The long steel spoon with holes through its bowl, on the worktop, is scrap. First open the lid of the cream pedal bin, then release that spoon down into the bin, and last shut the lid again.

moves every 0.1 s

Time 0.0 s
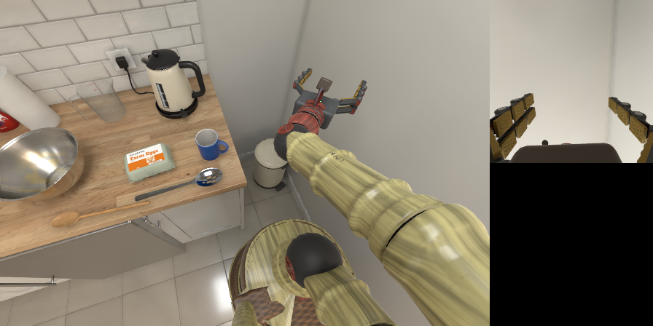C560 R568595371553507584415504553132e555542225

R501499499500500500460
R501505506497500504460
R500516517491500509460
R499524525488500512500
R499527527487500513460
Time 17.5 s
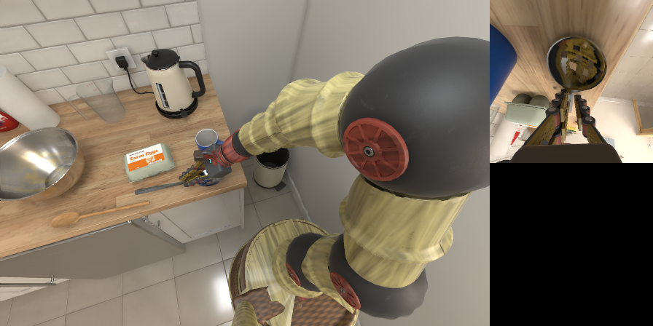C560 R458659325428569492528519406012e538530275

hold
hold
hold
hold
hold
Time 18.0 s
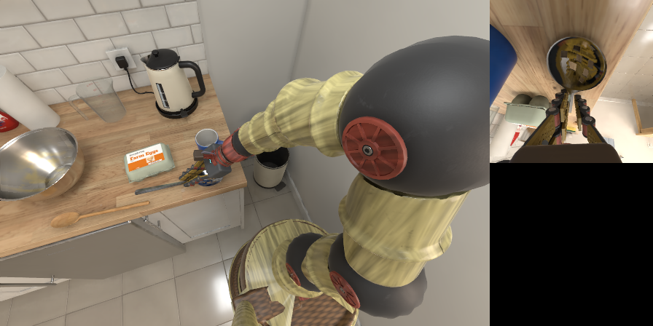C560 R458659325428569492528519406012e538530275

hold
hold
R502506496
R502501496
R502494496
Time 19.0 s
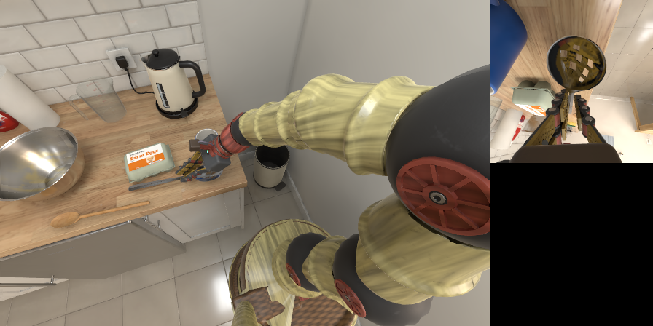C560 R459646324429570491528517406012e543527265

hold
hold
hold
R504475499503501502500
R507452500507502503500
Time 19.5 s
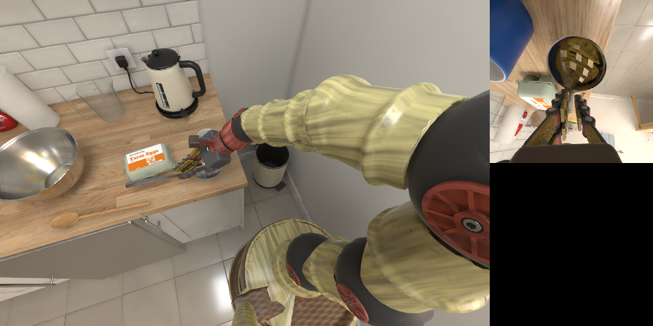C560 R460639324428569494527520406012e546526260

R515446509510503502500
R521455521510503501500
R525467535510502500500
R527476543510502499500
R530484546510503498500
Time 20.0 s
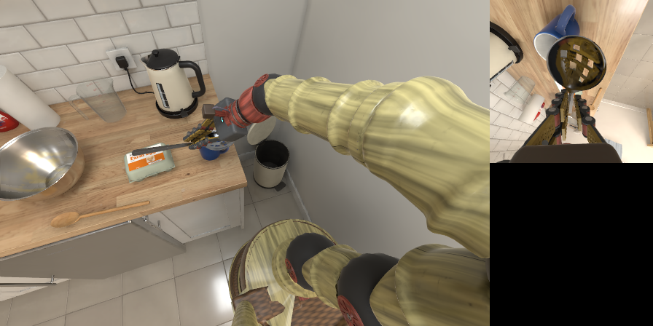C560 R471620340427568510523537410012e551526246

R532488546510503498500
R533492546510503498500
R533495546510503497500
R534498545510502496500
R535500545510502496500
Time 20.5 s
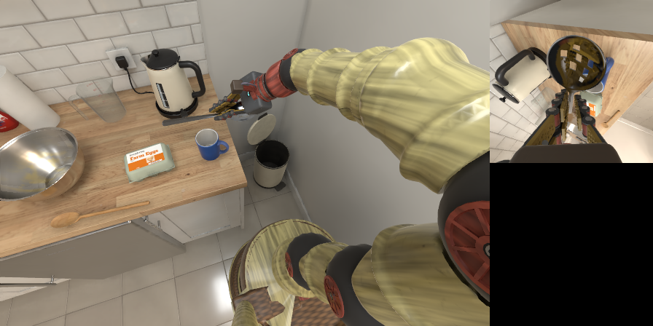C560 R488617363431569524522551417012e547525253

R536503544509502497500
R537505543509502497500
R538508542509501496500
R538511541509501495500
R539514539509501495500
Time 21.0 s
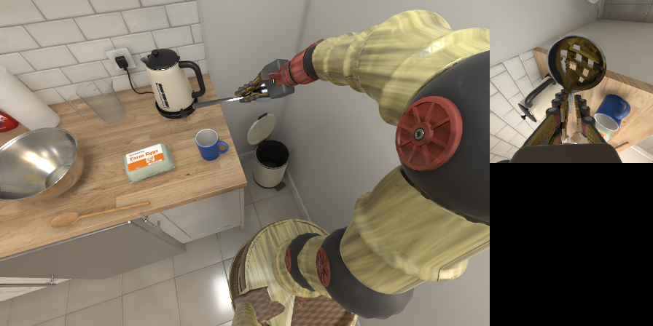C560 R508621386436568536525562425012e546526268

R540517537508500494500
R540520536508500494500
R539522535508499494500
R539524533508499494500
R538527532508499493500
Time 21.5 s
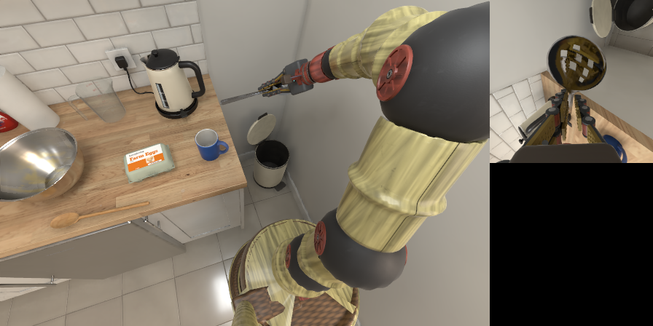C560 R528632404442569543533569435012e551530286

R535531531509498493500
R532535530508497493500
R528539528508496492500
R523543526508496492500
R519546524507496492500
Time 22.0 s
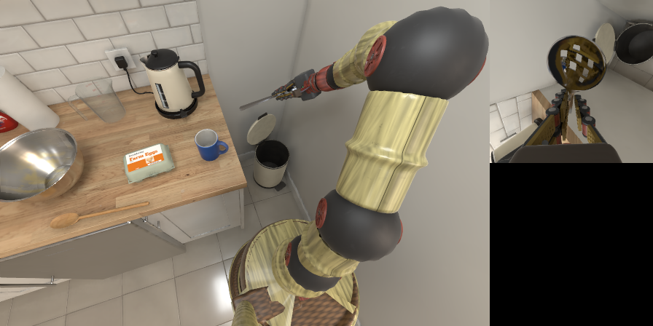C560 R543652419448570549547571448012e558539305

R516548522507495492500
R513550521507494492500
R510551519507494492500
R508552518506494492500
R507553516506495491500
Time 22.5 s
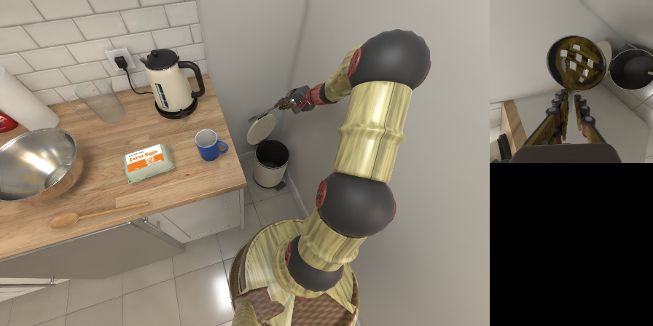C560 R550679431452572550562568462012e563554324

R506554514506494491500e505535534
R505554513506494491500e505536534
R504554513506494491500
R504555511506494491500
R504554510505494491500
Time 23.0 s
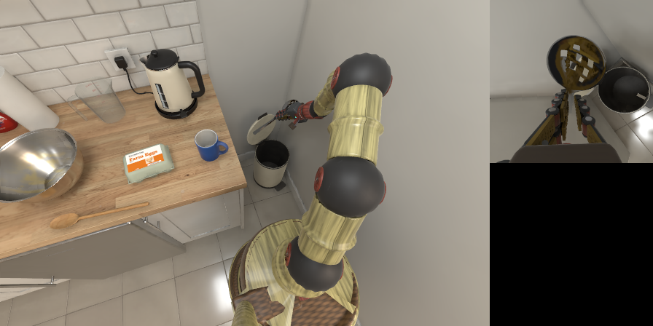C560 R553708439457574552576561476012e566573339

R503555509505494491500
R503555508505494491500
R503555506505494491500
R504555505505493490500
R504556504505493490500
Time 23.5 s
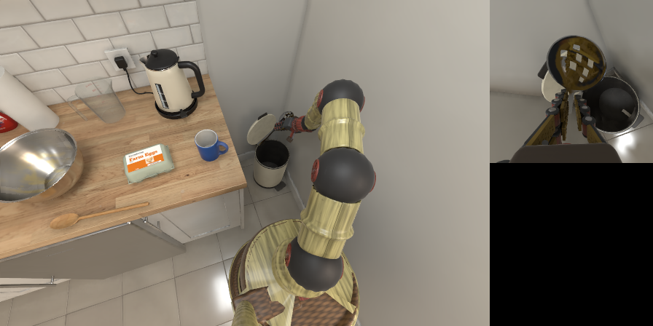C560 R555737444463576552587549491012e567596349

R504556503505494491500
R504552502505494492500
R502532500503496495500
R500511498
hold
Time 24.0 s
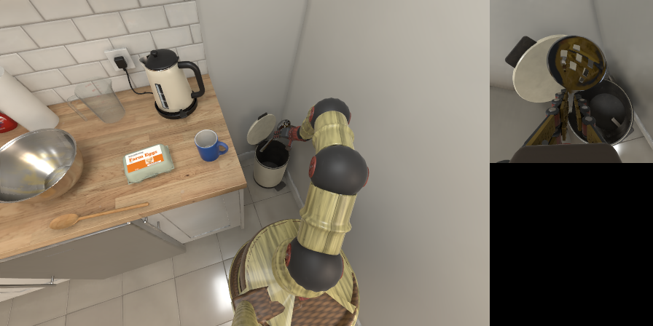C560 R557754446466577554591541500012e567614352

R499500497500500499500
hold
hold
hold
hold
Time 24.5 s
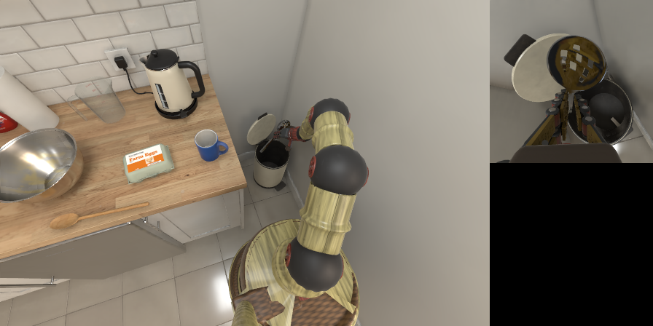C560 R557755446466577554591540500012e567615353

R499497498
R498497498
R498498499
hold
hold
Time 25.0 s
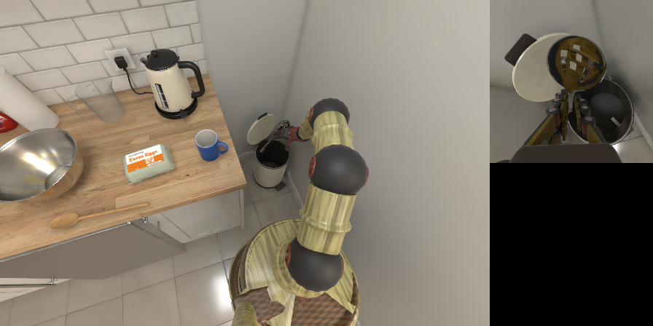C560 R556755445466577554591540500012e567614353

hold
R502520500502497497500
R503543500503494494500
R502556498504493493500
R502553498505493493500
